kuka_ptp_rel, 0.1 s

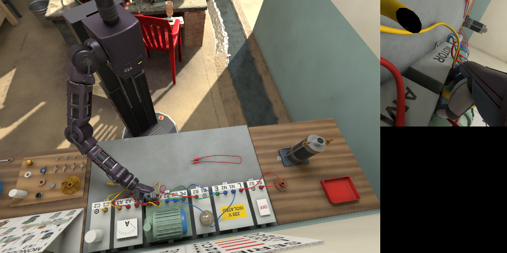R joints 20 42 -44 63 33 12 -60, 581 -315 60, 85 -39 -36, 41 91 0, 13, tips 14 22 91, 15 57 91, 5 37 63, -9 34 55, -18 33 50. Torso joints 788. Base. Camera 738 -250 1026, -32 33 -89, 67 74 3

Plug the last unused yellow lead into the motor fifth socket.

PTP_REL {A1 0.60, A2 0.00, A3 -0.72, A4 -0.72, A5 -0.08, A6 0.39, A7 0.55}
GRIP(12.6)
